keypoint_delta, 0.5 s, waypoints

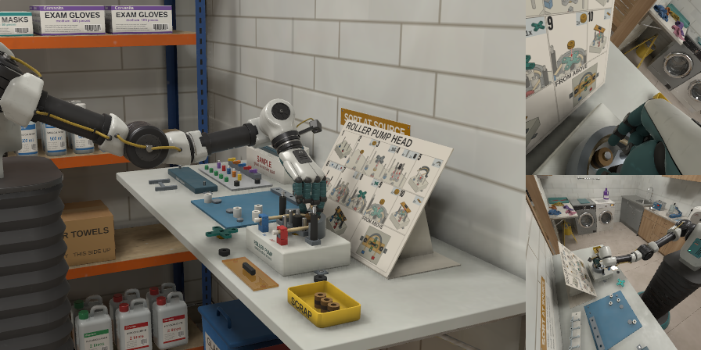R 105 447 1496, 0 100 0, 58 0 -81, 17, tips 15 25 124, 16 69 126, 7 44 74, -10 41 66, -22 40 60. Base. Camera 554, 0 24 97, 100 0 0

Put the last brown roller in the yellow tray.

R500508500498501504504501497t500500500i500499500m500500500l500500500 B500500500
